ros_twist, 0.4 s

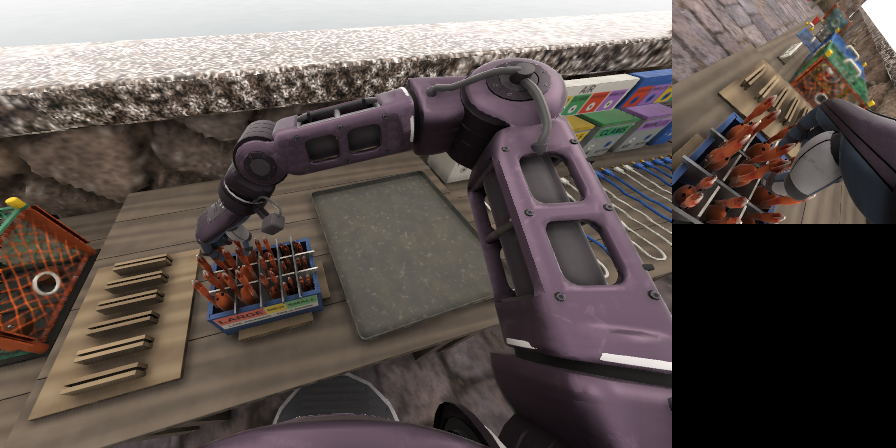R 345 170 190, 3 0 -100, -24 97 0, 16, tips 12 19 104, 13 60 105, 6 36 55, -8 35 49, -18 34 44. Base. Head -1 50. Camera 128 -3 523, 64 -2 -77, -3 -100 0

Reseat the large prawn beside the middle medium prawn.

twist: {linear: {x: 0.005, y: 0.000, z: 0.129}, angular: {x: -0.02, y: 0.04, z: 0.99}}
gripper: {position: 0.002}
thumb: {thumb_x: 0.000, thumb_y: 0.000, thumb_z: 0.000}
index: {index_x: 0.000, index_y: 0.000, index_z: 0.000}
middle: {middle_x: 0.000, middle_y: 0.002, middle_z: -0.002}
ring: {ring_x: -0.002, ring_y: 0.002, ring_z: -0.002}
little: {little_x: -0.001, little_y: 0.002, little_z: 0.000}
cmd_vel: {linear: {x: 0.000, y: 0.000}, angular: {z: 0.000}}
head: {pan: 0.00, tilt: 0.00}
